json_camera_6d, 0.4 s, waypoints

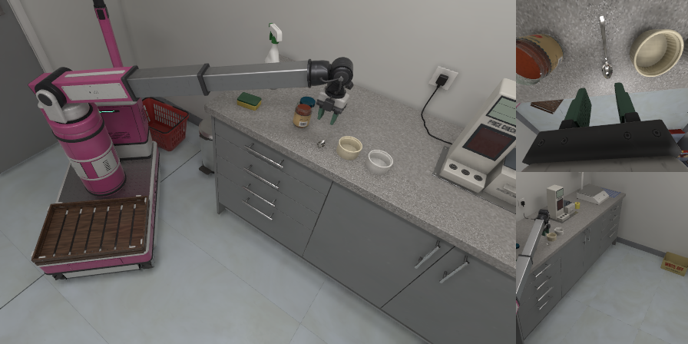R 256 -202 1092, -7 66 75, 85 44 -30, 40. Camera 796, 7 -66 -75
{"arm": {"position": [0.256, -0.202, 1.092], "rotation": [0.528, -0.610, 0.591, 0.846, 0.438, -0.304], "gripper": 0.040}}

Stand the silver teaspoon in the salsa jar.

{"arm": {"position": [0.313, -0.218, 1.165], "rotation": [0.530, -0.609, 0.590, 0.845, 0.439, -0.306], "gripper": 0.040}}
